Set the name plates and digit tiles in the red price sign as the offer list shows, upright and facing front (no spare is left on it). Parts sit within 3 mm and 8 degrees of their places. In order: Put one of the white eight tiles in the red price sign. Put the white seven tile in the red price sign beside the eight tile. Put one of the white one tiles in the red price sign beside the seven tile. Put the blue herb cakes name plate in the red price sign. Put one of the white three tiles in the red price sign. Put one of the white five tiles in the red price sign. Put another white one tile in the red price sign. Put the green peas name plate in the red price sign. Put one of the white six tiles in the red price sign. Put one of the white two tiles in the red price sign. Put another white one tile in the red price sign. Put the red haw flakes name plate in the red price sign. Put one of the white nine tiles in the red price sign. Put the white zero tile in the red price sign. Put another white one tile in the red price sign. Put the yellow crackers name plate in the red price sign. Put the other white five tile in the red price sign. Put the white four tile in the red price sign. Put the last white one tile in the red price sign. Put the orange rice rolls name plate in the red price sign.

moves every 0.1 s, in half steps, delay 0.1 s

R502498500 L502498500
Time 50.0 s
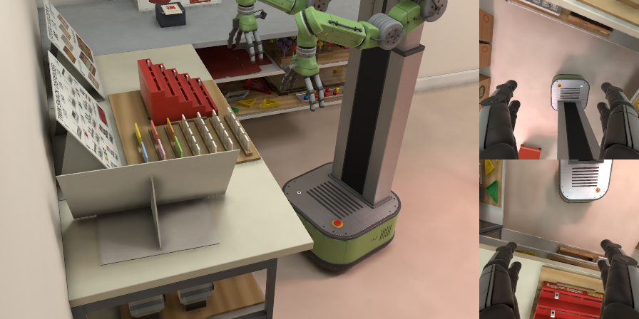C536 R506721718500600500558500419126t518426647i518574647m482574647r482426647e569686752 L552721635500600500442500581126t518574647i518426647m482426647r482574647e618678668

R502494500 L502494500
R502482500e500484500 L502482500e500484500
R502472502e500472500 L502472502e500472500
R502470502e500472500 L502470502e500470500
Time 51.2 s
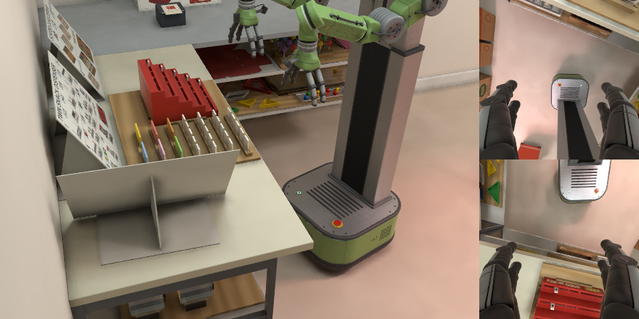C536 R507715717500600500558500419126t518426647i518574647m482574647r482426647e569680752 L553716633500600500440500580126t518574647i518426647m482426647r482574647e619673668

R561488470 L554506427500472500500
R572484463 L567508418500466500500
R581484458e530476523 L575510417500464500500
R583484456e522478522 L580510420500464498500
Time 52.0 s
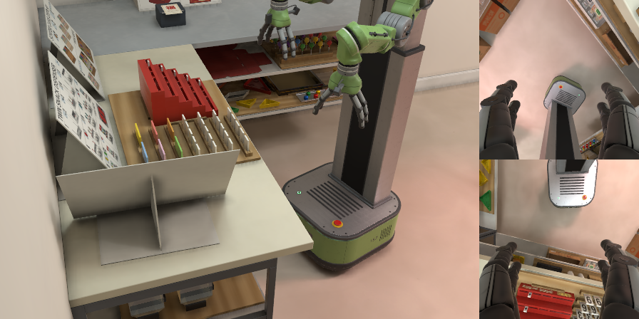C536 R535710702499600500558501419126t518426647i518574647m482574647r482426647e578675759 L581719603500600502410499544126t518574647i518426647m482426647r482574647e624674663

R534494483 L602508450498464498500
R517496492 L605508456498462498500
L606508462498462498500
R502500502 L609508471498464498500
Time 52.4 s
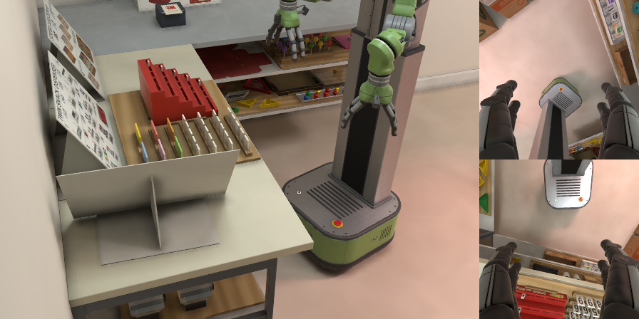C536 R541708698500600500558500419126t518426647i518574647m482574647r482426647e578674760 L602721593499600501402499519126t518574647i518426647m482426647r482574647e628675662

L611508479498464498500
L614508487498462498500
L613508493498462498500
L609508499498464498500
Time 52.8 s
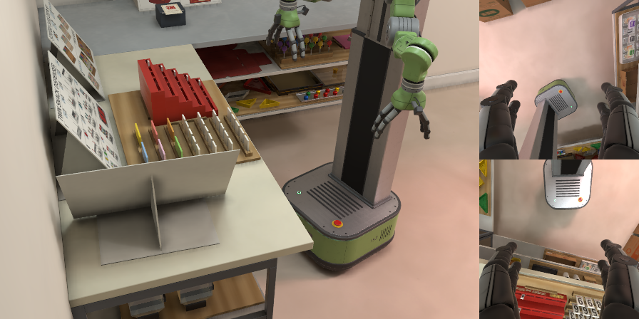C536 R541709699500600500558500419126t518426647i518574647m482574647r482426647e578674760 L625723588499600501400499493126t518574647i518426647m482426647r482574647e631676663

L600506504500468498500
L578504506500476498500
L552502505500484498500
L524502504
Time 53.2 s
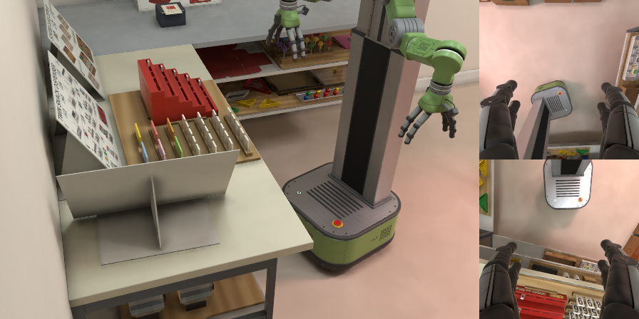C536 R542708699500600500558500419126t518426647i518574647m482574647r482426647e578674760 L643725588499600500404499473126t518574647i518426647m482426647r482574647e634677663

hold
L500498502498500498500
hold
hold
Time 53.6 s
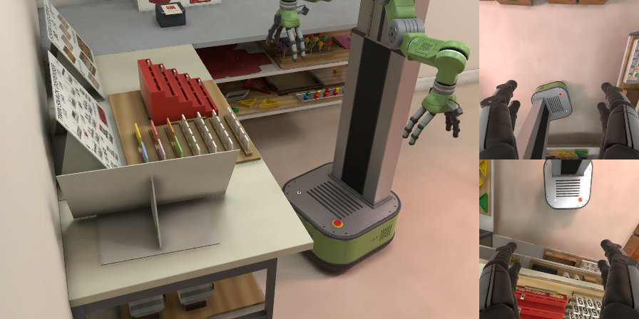C536 R541709699500600500558500419126t518426647i518574647m482574647r482426647e578674760 L645725588500600500404500471126t518574647i518426647m482426647r482574647e635677663

hold
hold
hold
L500498504
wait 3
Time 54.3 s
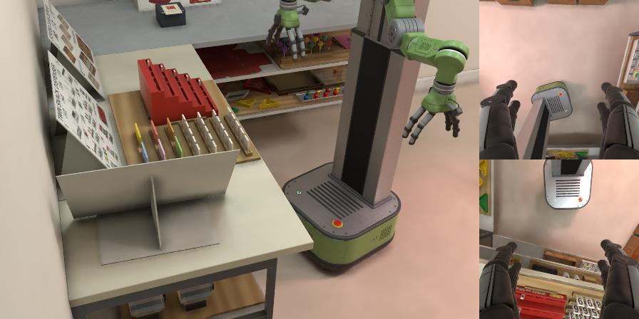C536 R541709699500600500558500419126t518426647i518574647m482574647r482426647e578674760 L645725589500600500404500471126t518574647i518426647m482426647r482574647e634677664

B501502499
B505506497
B512513493
B518521489
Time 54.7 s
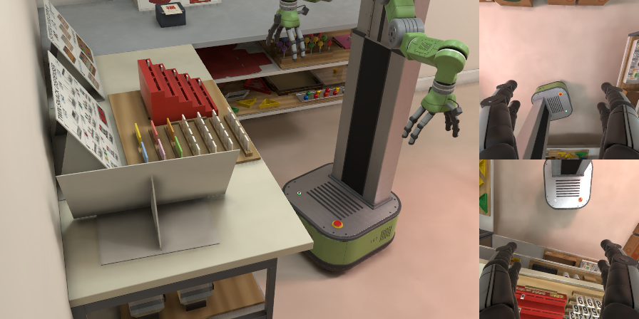C536 R541708698500600500558500419126t518426647i518574647m482574647r482426647e578674759 L644724587500600499404500471126t518574647i518426647m482426647r482574647e634677662

B524529486
B530534483
B536540480
B540545477
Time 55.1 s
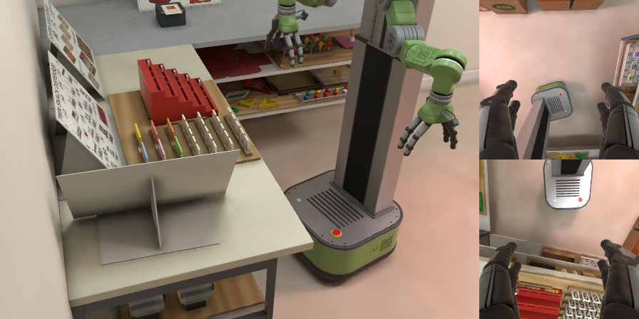C536 R539708685500600500555500416126t518426647i518574647m482574647r482426647e578674747 L637725570500600499403500475126t518574647i518426647m482426647r482574647e630677648

B543549475
B545551473
B547553472
B548554472
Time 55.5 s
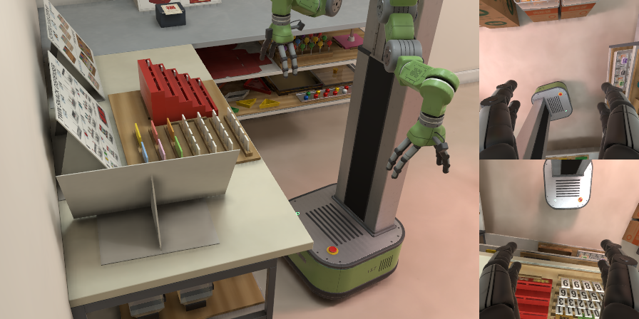C536 R533708664500600500548500412126t518426647i518574647m482574647r482426647e576674724 L622725542500600500402500483126t518574647i518426647m482426647r482574647e622677621

B549554472
B548554472
B546552473
B543549474
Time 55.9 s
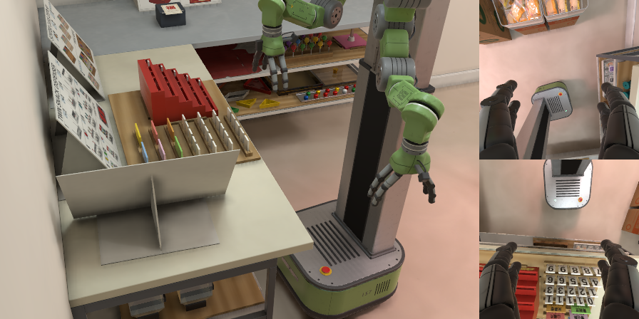C536 R524708641500600500541500409126t518426647i518574647m482574647r482426647e573674698 L603725513500600500400500491126t518574647i518426647m482426647r482574647e610677592

B540545476
B536541479
B530535482
B525529485
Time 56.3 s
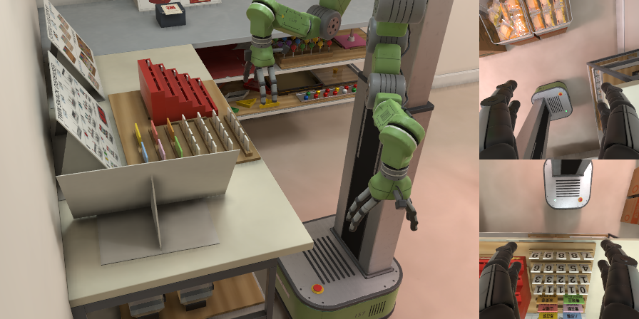C536 R517709625500600500536500407126t518426647i518574647m482574647r482426647e568674676 L588725492500600500400500496126t518574647i518426647m482426647r482574647e598677568

B519522489
B513515493
B506507496
hold
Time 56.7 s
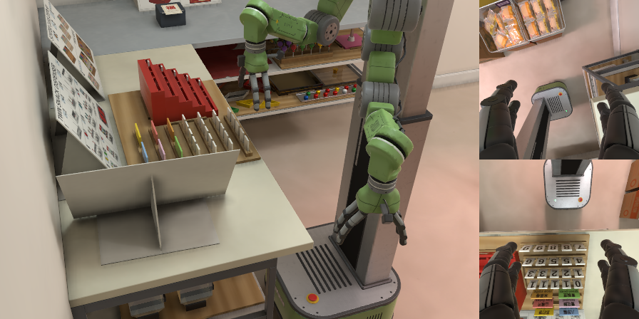C536 R512709615500600500532500405126t518426647i518574647m482574647r482426647e566674665 L579725480500600500400500500126t518574647i518426647m482426647r482574647e591677556

hold
hold
hold
hold
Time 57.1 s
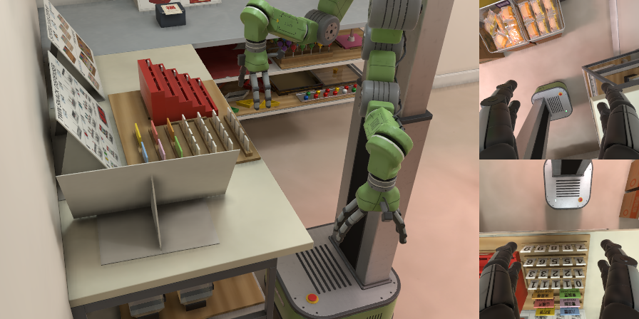C536 R512708617500600500532500405126t518426647i518574647m482574647r482426647e565674664 L579724481500600500400500500126t518574647i518426647m482426647r482574647e591677556

hold
hold
hold
hold
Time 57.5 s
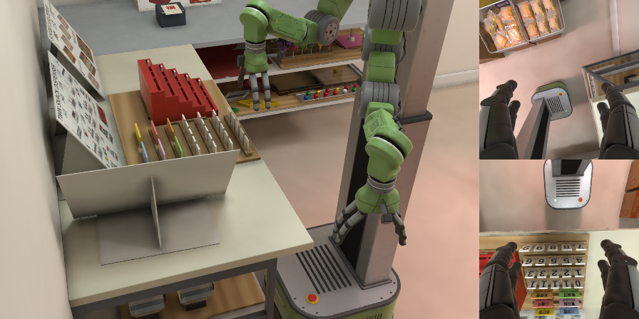C536 R512709616500600500532500405126t518426647i518574647m482574647r482426647e565674664 L578725480500600500400500500126t518574647i518426647m482426647r482574647e591677555

R500500504500504500500t500504500i500496500m500496500r500504500
R498502502500510500500t500509500i500491500m500491500r500509500
R496506502500516500500t500512500i500488500m500488500r500512500
R496510502500522500500t500510500i500489500m500489500r500511500
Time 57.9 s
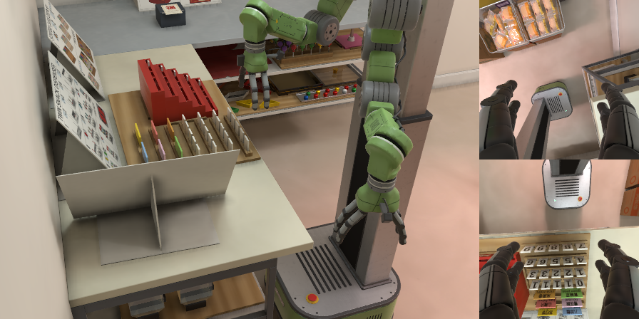C536 R512709616500600500529500404123t518430647i518569647m482569647r482431647e565674664 L579725481500600500400500500126t518574647i518426647m482426647r482574647e591677555

R494510501500528500500t500507500i500489500m500489500r500511500
R494510503500530500500t500506500i500489500m500489500r500511500
R494510503500530502500t500505500i500489500m500489500r500511500
R494512503500530502500t500506500i500489500m500489500r500511500e500508500
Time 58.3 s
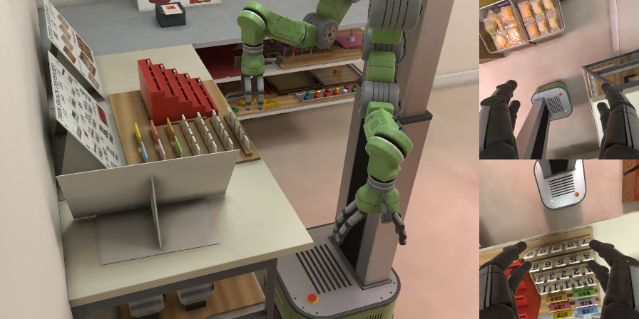C536 R510711616500600500509500400095t518443647i518554647m482554647r482446647e564676663 L579725481500600500400500500126t518574647i518426647m482426647r482574647e591677555

R492512503498530500500t500507500i500489500m500489500r500511500e500504500
R492510503498530500500t500508500i500489500m500489500r500511500e500502498
R494510501500530500500t500509500i500489500m500489500r500511500e498504498
R494510501500530500500t500509500i500488500m500488500r500512500e498502498
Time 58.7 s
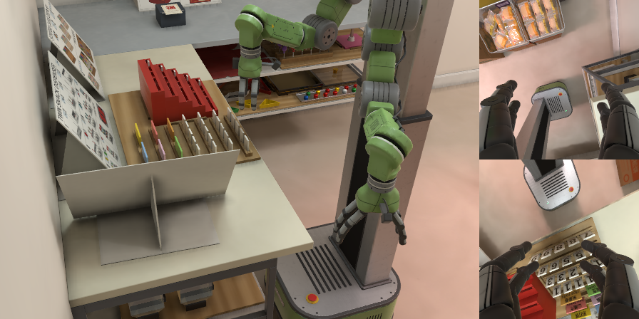C536 R509714617500600500487500401074t518451647i518541647m482541647r482459647e564677663 L579725481500600500400500500126t518574647i518426647m482426647r482574647e591677555

R494512503500530500500t500509500i500488500m500488500r500512500e500502500
R494512503500530502500t500509500i500487500m500487500r500513500e500502500
R494512503500530502500t500511500i500487500m500487500r500513500
R494510503500530500500t500512500i500487500m500487500r500513500
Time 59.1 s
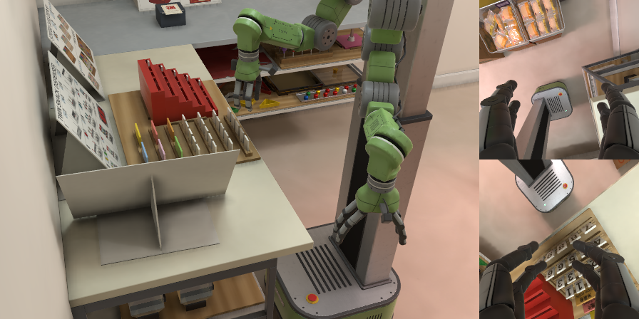C536 R507716617500600500468500405052t518461647i518529647m482529647r482471647e564678663 L579725481500600500400500500126t518574647i518426647m482426647r482574647e591677555

R492510503500530500500t500513499i500494499m500494499r500506499e498506498
R492510503500530500500t500513499i500495499m500495499r500505499e498504498
R494510503500530500500t500507499e498504498
R494510501500528500500t500506498i500487496m500487496r500513496e498504498
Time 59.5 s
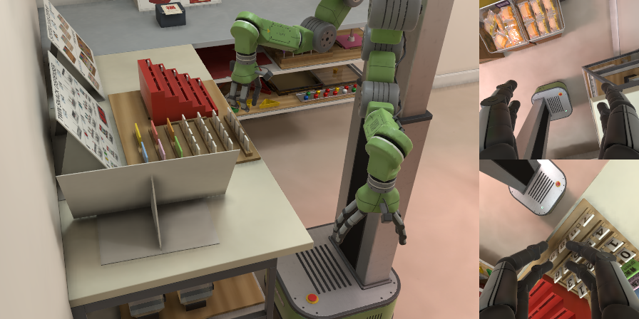C536 R505719617500600500446500416024t518478646i518518646m482518646r482482646e563679662 L579725481500600500400500500126t518574647i518426647m482426647r482574647e591677555

R494512501500528502500t500501500i500499500m500499500r500501500e500502500
R494512503500530502500t500503501e500506500
R494512503498530500500i500505502m500505502r500495502
R494510503498530500500i500501501m500501501r500499501
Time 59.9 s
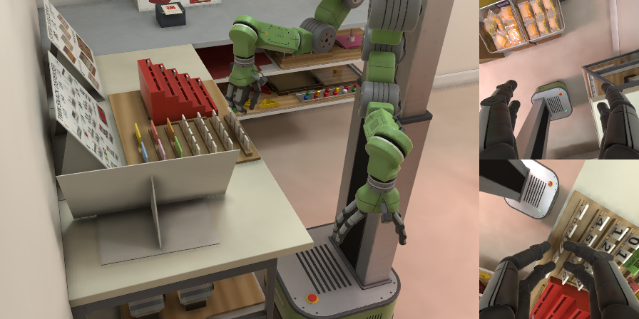C536 R504721617500600500430500429017t518481646i518515646m482515646r482485646e563680662 L579725481500600500400500500126t518574647i518426647m482426647r482574647e591678555

R494510503500530500500t500509496i500485494m500485494r500515494
R494510503500530500500t500501500i500501500m500501500r500499500
R492510503500530500500i500503501m500503501r500497501
R492510501500530502500
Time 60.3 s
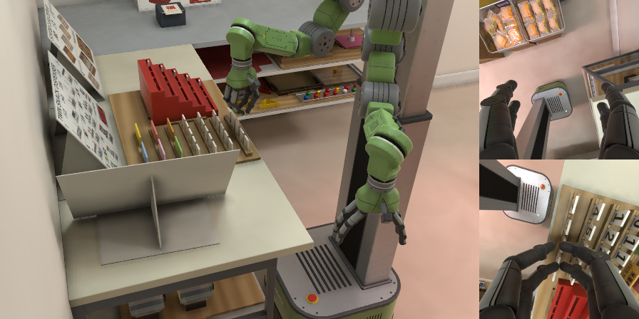C536 R502723617500600500416500446007t518486645i518510644m482510644r482490644e562682661 L578725481500600500400500500126t518574647i518426647m482426647r482574647e591678555

R494510501500528502500
R496510504500526500500
R496508504500520500500
R498506502500514500500
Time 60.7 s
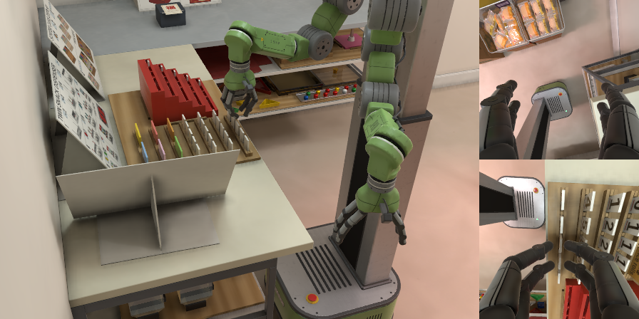C536 R501726618500600500407500463016t518484647i518516647m482516647r482484647e561685660 L579725481500600500400500500126t518574647i518426647m482426647r482574647e591678555

hold
hold
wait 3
R502498504
hold
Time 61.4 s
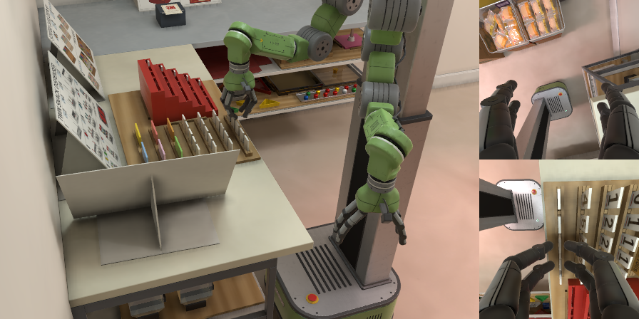C536 R500726617500600500406500467016t518484647i518516647m482516647r482484647e560686660 L579725481500600500400500500126t518574647i518426647m482426647r482574647e591678555

hold
R502500502
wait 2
R502508500
R502518498
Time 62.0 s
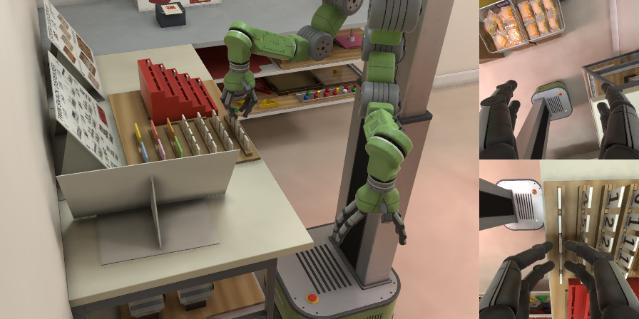C536 R501726618500600500406500467016t518484647i518516647m482516647r482484647e561686660 L579725481500600500400500500126t518574647i518426647m482426647r482574647e591678555

R500530498
R500538498
R500540500
R502536502
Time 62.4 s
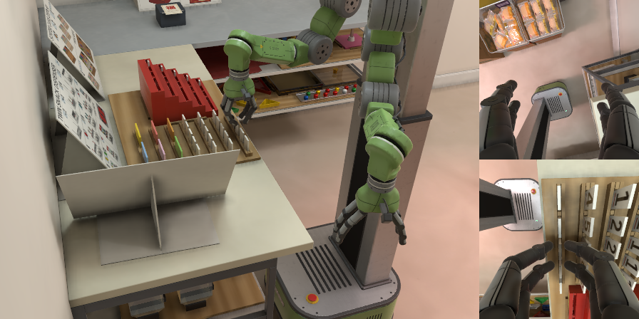C536 R501733617500600501406500467016t518484647i518516647m482516647r482484647e561689660 L578725481500600500400500500126t518574647i518426647m482426647r482574647e591678555

R502524502
R502514502
R502506500
hold
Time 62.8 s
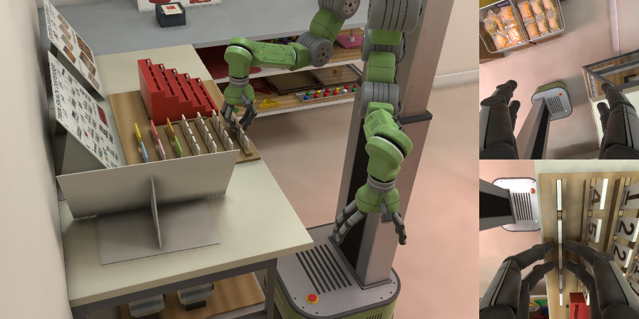C536 R501737617500600500406500467016t518484647i518516647m482516647r482484647e562691661 L578725481500600500400500500126t518574647i518426647m482426647r482574647e591678555

R500500502
hold
Rt500503500i500497500m500497500r500503500
R500498500t500505500i500495500m500495500r500505500
R498498498t500505500i500495500m500495500r500505500
Rt500505500i500495500m500495500r500505500
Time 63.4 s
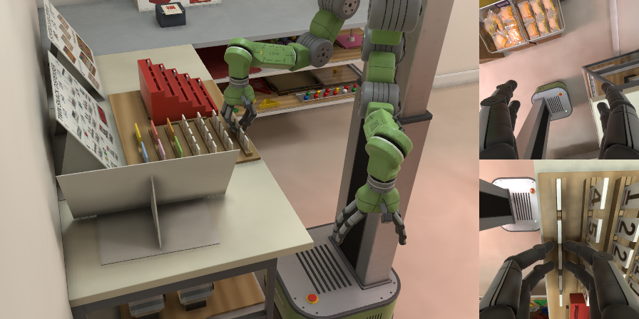C536 R500738617500600500406500467011t518486647i518514647m482514647r482486647e561692661 L578725481500600500400500500126t518574647i518426647m482426647r482574647e591678555

Rt500505500i500495500m500495500r500505500
Rt500505500i500495500m500495500r500505500
Rt500505500i500495500m500497500r500503500
Rt500502499i500496498m500495498r500505498
